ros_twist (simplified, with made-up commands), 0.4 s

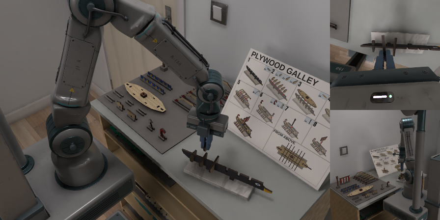R 368 -243 121, 0 1 -100, 38 -92 -1, 5. Base. Camera -158 -674 840, 50 58 -65, 73 -68 -5

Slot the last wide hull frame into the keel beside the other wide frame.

twist: {linear: {x: 0.000, y: -0.166, z: -0.041}, angular: {x: -0.01, y: 0.01, z: -0.28}}
gripper: {position: 0.000}
cmd_vel: {linear: {x: 0.000, y: 0.000}, angular: {z: 0.000}}
